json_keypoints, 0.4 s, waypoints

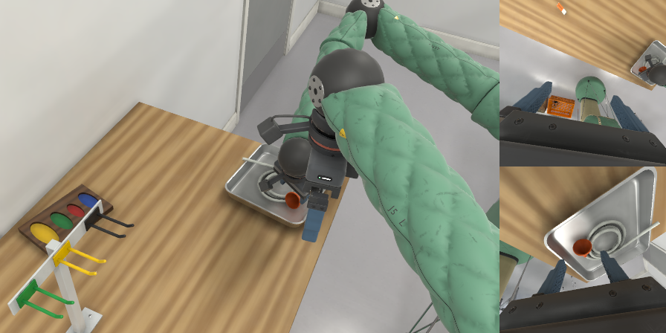R 622 -138 100, -3 -39 -92, 82 -54 20, 64. L 580 277 514, 0 0 -100, 0 -100 0, 110. Camera 608 787 1057, 11 -71 -70, -97 -23 8
{"right": {"points": [625.7, -91.5, 210.6, 587.4, -115.5, 91.8, 656.7, -160.7, 108.5]}, "left": {"points": [580.0, 277.3, 633.9, 579.9, 212.2, 513.9, 579.8, 342.2, 513.8]}}

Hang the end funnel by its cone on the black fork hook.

{"right": {"points": [621.2, -123.5, 141.8, 584.0, -145.1, 22.1, 653.1, -190.6, 38.6]}, "left": {"points": [579.9, 277.2, 633.8, 579.9, 212.2, 513.8, 579.8, 342.2, 513.8]}}
